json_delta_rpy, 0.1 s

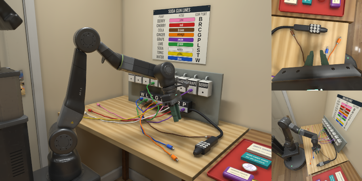R 461 -324 132, 7 -32 -95, -98 -20 0, 22. Base. Camera -368 -861 501, 70 68 -24, 70 -72 1

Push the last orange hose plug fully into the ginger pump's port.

{"arm": {"position": {"x": -13.7, "y": -5.5, "z": -9.6}, "rotation": {"roll": 0.1, "pitch": 0.0, "yaw": -4.1}}}
